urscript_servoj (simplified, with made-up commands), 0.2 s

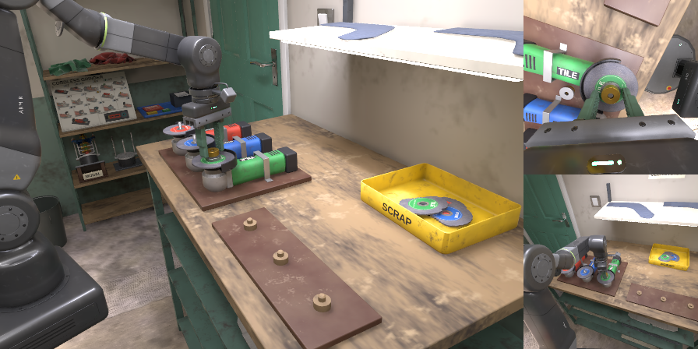R joints 7 24 86 0 70 -101, 500 -119 122, 0 0 -100, -100 -7 0, 41. Torso joints 360. Base. Camera -54 -884 474, 62 67 -42, 71 -70 -7
servoj([0.1190, 0.4161, 1.4967, -0.0009, 1.2285, -1.7602])
rq_move(159)
set_torso([0.360])
set_base([0.000, 0.000, 0.0000])

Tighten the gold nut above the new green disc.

servoj([0.1196, 0.4146, 1.4975, -0.0013, 1.2284, -1.7764])
rq_move(252)
